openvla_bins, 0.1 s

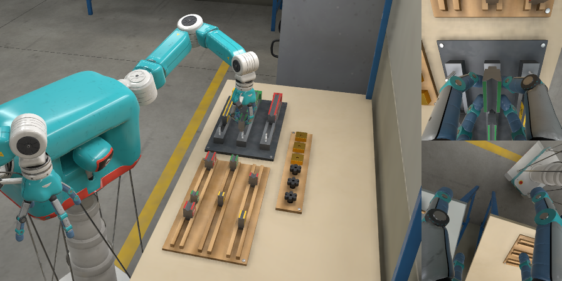R -351 168 1046, 0 83 56, 64 -43 64, 126, tips 0 -73 123, 72 0 123, 0 72 123, -72 0 123. L 113 -74 1686, 0 83 56, -86 29 -42, 28, tips 0 21 122, 20 0 122, 0 -20 122, -21 0 122. Base. Camera 1871, 0 -83 -56

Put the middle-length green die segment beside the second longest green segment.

128 128 128 128 128 128 255 128 128 128 128 128 128 128 128 128 128 128 128 133 118 143 128 128 128 26 128 128 128 128 128 128 127 129 127 128 128 127 128 128 128
